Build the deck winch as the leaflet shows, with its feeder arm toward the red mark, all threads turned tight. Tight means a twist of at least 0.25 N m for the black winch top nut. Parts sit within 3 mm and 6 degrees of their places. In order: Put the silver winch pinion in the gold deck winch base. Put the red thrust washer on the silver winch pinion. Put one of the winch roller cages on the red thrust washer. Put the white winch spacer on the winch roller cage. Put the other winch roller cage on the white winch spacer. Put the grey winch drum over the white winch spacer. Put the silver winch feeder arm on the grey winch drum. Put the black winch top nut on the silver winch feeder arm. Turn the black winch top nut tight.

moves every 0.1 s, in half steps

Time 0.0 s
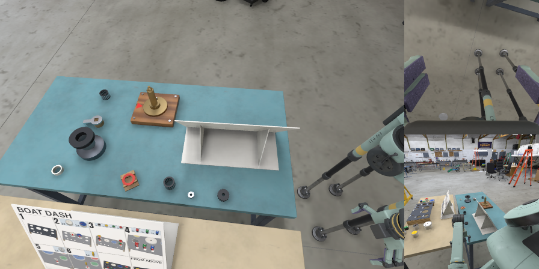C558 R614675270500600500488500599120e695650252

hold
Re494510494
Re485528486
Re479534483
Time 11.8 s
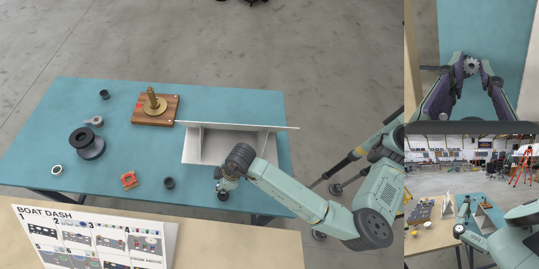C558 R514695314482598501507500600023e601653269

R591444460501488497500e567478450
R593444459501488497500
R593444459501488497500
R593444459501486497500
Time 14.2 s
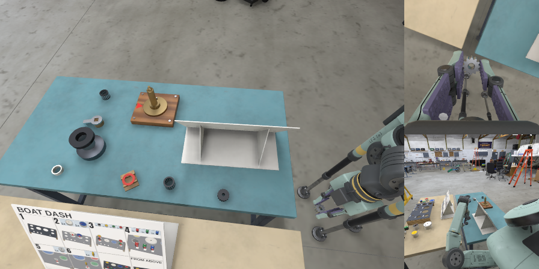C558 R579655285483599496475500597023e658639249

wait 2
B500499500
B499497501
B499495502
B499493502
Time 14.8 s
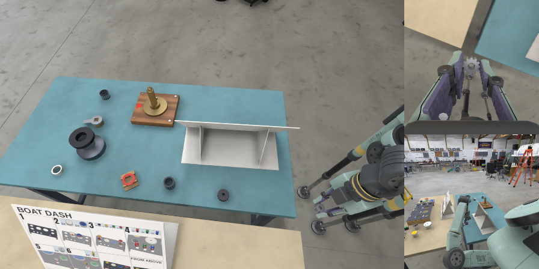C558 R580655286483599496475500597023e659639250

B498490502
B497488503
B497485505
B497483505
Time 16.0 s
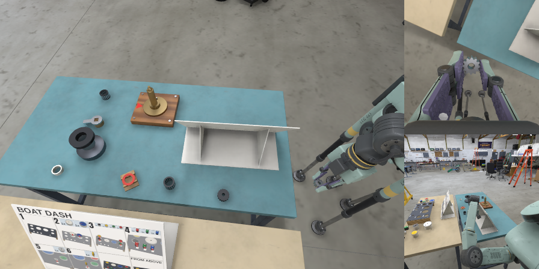C558 R584655305484599495470500595023e665639273

B493466510
B493464510
B493462511
B493461511
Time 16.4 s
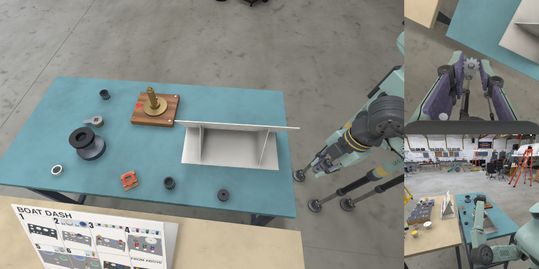C558 R586655316484599495467500595023e668639287

B492459512
B492459512
B492458512
B492456512
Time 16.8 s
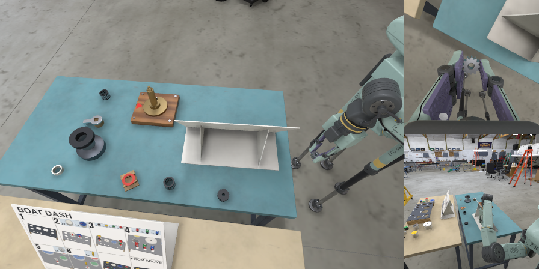C558 R588655329484599494464500593023e671639302

B491455513
B491454513
B491454513
B491454513
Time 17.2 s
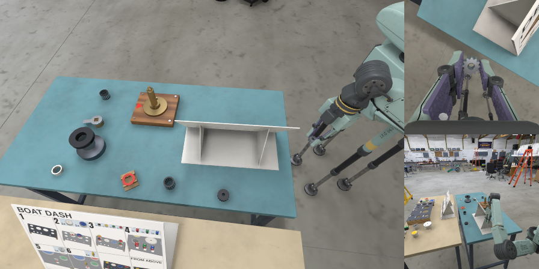C558 R590655344484599493461500592023e673639320

B491452514
B491452514
B491452514
B491453514
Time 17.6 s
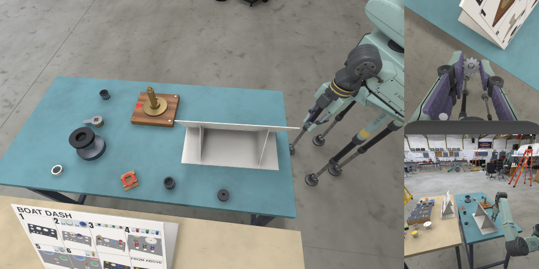C558 R591655359485599493457500590023e676639339

B491452514
B491451514
B491452513
B491452513
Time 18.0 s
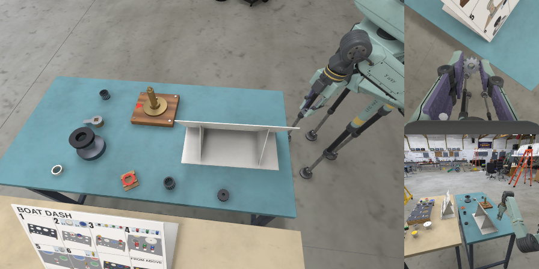C558 R591655374485599492453500588023e677639358

B491453513
B491453514
B491454514
B491456513
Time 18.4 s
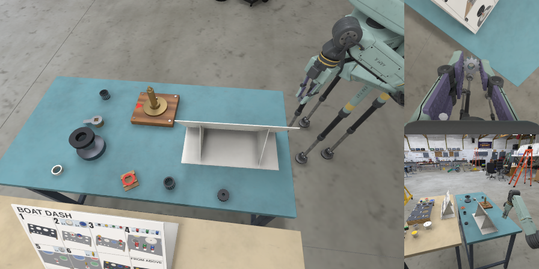C558 R592655389485599491450500586023e677639376

B491456512
B492456512
B492457512
B492459512
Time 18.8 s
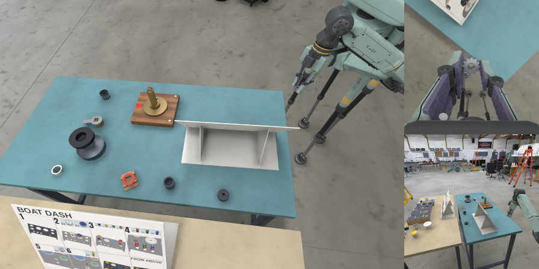C558 R591655403485599491447500585023e677639393

B492461512
B493462511
B493463510
B493465510
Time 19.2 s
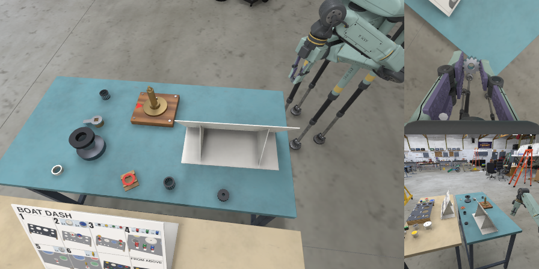C558 R590655415486599491444500583023e677639408

B493467510
B494468509
B495470508
B495473508
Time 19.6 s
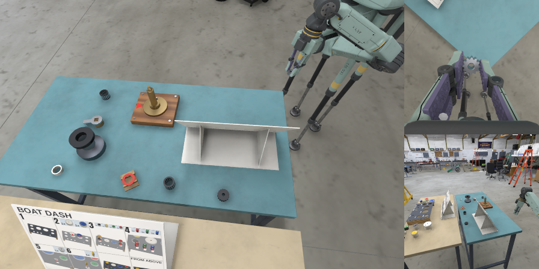C558 R589655426486599490442500581023e676639421

B495475508
B495476507
B495478506
B496480505
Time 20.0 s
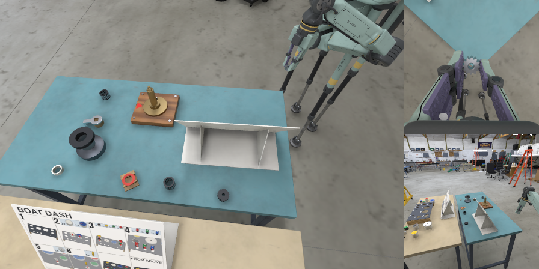C558 R588655433486599490440500580023e675639430

B497483505
B497485505
B497487504
B498489503
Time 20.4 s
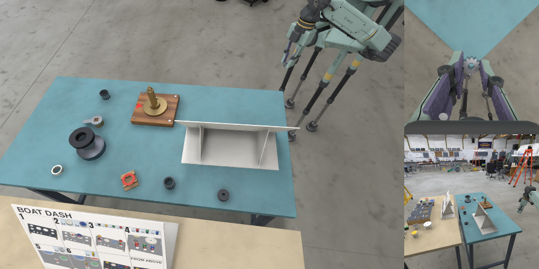C558 R587655438486599490439500579023e674639436

B499492502
B499495502
B499497501
hold
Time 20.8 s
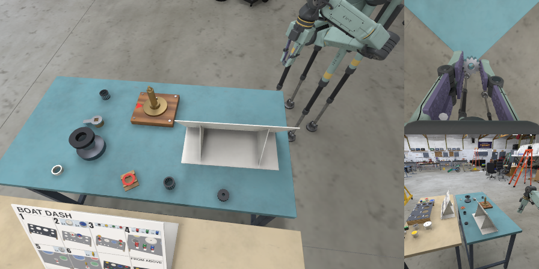C558 R587655440486599490439500579023e674639438

B501498500
B502497501
B503495503
B503493504
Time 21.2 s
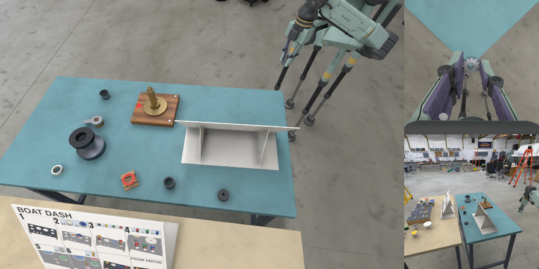C558 R586655440486599490438500579023e673639439

B504491505
B506489505
B507487506
B508485507
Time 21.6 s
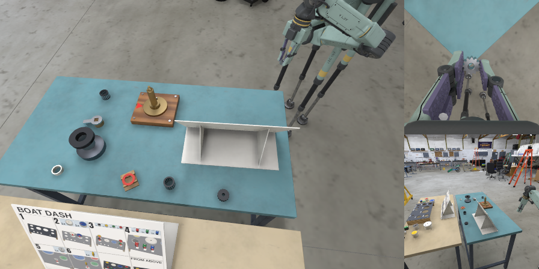C558 R584655441487599489437500578023e671639441

B509484508
B510482509
B511480510
B512479511
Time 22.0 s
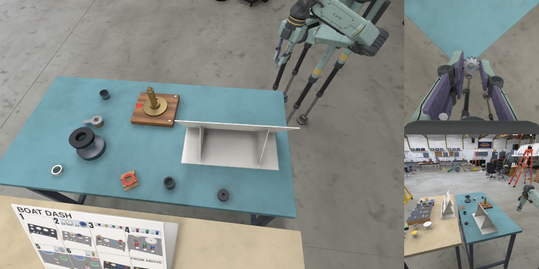C558 R579655443487599489435500576023e666639445

B513477512
B514475513
B515473514
B515472514
